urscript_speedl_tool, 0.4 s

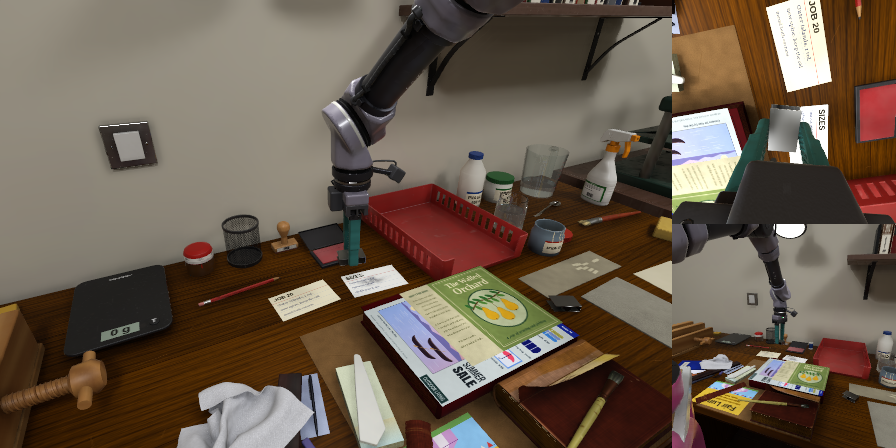R 28 386 595, 0 100 -1, -19 1 98, 31. Camera 1258, 0 48 88, 100 0 0

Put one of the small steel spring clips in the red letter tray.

speedl(in_tool([-0.227, 0.087, 0.000, -0.01, 0.01, 0.06]), a=5)
rq_move(252)
